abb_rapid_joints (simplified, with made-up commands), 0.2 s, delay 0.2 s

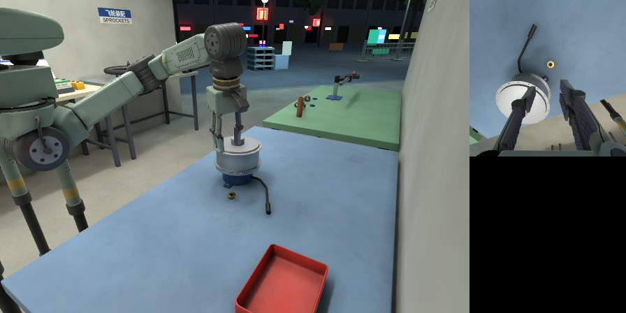R joints -71 111 72 99 73 110 14, 664 177 978, -3 15 -99, -72 -69 -8, 44. Torso joints 571. Base. Camera 851 -433 1234, -24 87 -43, 96 26 0
MoveAbsJ [-71.2,110.5,72.3,98.8,73.0,109.6,14.0], v10, fine, tool0;
g_MoveTo 43.7;
Set_torso [570.8];
Set_base [0.0,0.0,0.0];

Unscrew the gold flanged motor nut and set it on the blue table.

MoveAbsJ [-68.9,108.6,75.7,101.3,76.1,107.3,42.3], v150, fine, tool0;
g_MoveTo 43.2;
